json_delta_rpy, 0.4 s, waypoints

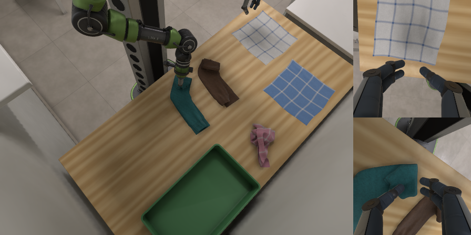R 202 -146 835, -7 23 -97, -30 93 24, 31, tips 0 -25 146, 12 24 147, -12 23 146. L 320 331 904, 21 2 -98, -28 -96 -8, 30, tips 0 24 145, 12 -23 146, -12 -23 146. Base. Camera 441 -624 1750, -16 29 -94, 86 51 1

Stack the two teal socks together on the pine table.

{"right": {"position": {"x": -2.7, "y": 3.0, "z": -23.9}, "rotation": {"roll": -2.3, "pitch": -0.5, "yaw": -1.2}, "thumb": {"thumb_x": 0.0, "thumb_y": -0.2, "thumb_z": 0.2}, "index": {"index_x": 0.0, "index_y": -0.5, "index_z": 0.6}, "middle": {"middle_x": 0.0, "middle_y": 0.4, "middle_z": 0.6}}, "left": {"position": {"x": 0.3, "y": 0.0, "z": -0.1}, "rotation": {"roll": -0.1, "pitch": 0.0, "yaw": 0.0}, "thumb": {"thumb_x": 0.0, "thumb_y": -0.3, "thumb_z": -0.1}, "index": {"index_x": 0.0, "index_y": 0.2, "index_z": -0.1}, "middle": {"middle_x": 0.0, "middle_y": -0.3, "middle_z": 0.1}}}
